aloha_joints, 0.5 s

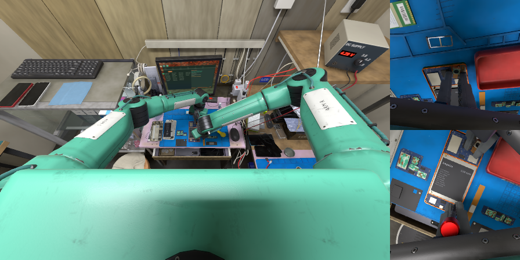R joints 79 18 -124 103 -130 50 -107, 489 -24 55, 22 15 -96, 54 -84 -1, 6. L joints 62 0 -94 49 78 -81 -148, 602 -13 23, -22 9 -97, -34 -94 -1, 11. Torso joints 741. Base. Head 0 60. Camera 122 -1 765, 49 0 -87, 0 -100 0
[1.087, 0.009, -1.636, 0.860, 1.356, -1.419, -2.590, 0.10, 1.379, 0.319, -2.172, 1.798, -2.265, 0.880, -1.874, 0.05, 0.741, 0.000, 0.000, 0.000, -0.001, 1.049]

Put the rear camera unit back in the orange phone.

[1.084, 0.016, -1.622, 0.867, 1.362, -1.416, -2.547, 0.07, 1.376, 0.317, -2.174, 1.791, -2.262, 0.877, -1.878, 0.00, 0.741, 0.000, 0.000, 0.000, -0.001, 1.049]
